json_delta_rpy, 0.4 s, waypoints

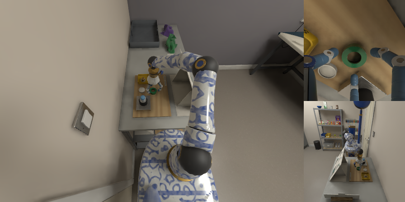R 576 141 50, 0 0 -100, -96 -29 0, 73, tips 0 -45 147, 38 22 146, -39 22 146. Base. Head 0 57. Camera 10 151 753, 54 0 -84, 0 -100 0

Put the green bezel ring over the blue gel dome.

{"arm": {"position": {"x": 0.4, "y": 0.3, "z": -26.6}, "rotation": {"roll": 0.0, "pitch": -0.2, "yaw": 0.0}, "grip": 0.52, "thumb": {"thumb_x": 0.0, "thumb_y": -0.7, "thumb_z": 0.0}, "index": {"index_x": -0.2, "index_y": -0.4, "index_z": 0.1}, "middle": {"middle_x": -0.3, "middle_y": 0.1, "middle_z": 0.0}}, "base": {"forward": 0.1, "left": 0.1, "turn_left": 0.0}, "head": {"pan": 0.0, "tilt": -0.1}}
